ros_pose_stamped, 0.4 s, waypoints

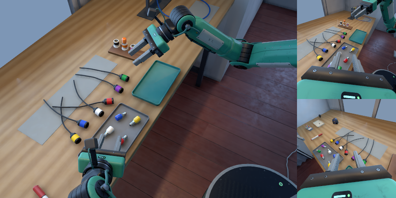R 712 -170 997, 65 52 -55, 62 -79 -2, 45. L 667 146 965, 24 -86 -46, -97 -23 -7, 39. Camera 457 411 1578, 20 -57 -80, -95 -33 0
right_pose: {position: {x: 0.7118, y: -0.1696, z: 0.9973}, orientation: {x: -0.833, y: -0.284, z: -0.447, w: 0.162}}
right_gripper: {position: 0.0455}
left_pose: {position: {x: 0.6670, y: 0.1455, z: 0.9647}, orientation: {x: 0.657, y: -0.545, z: 0.427, w: 0.299}}
left_gripper: {position: 0.0387}

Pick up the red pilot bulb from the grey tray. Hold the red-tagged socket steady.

right_pose: {position: {x: 0.7839, y: -0.0874, z: 0.8894}, orientation: {x: -0.931, y: -0.236, z: -0.268, w: 0.071}}
left_pose: {position: {x: 0.6915, y: 0.0977, z: 0.8827}, orientation: {x: 0.554, y: -0.694, z: 0.296, w: 0.352}}
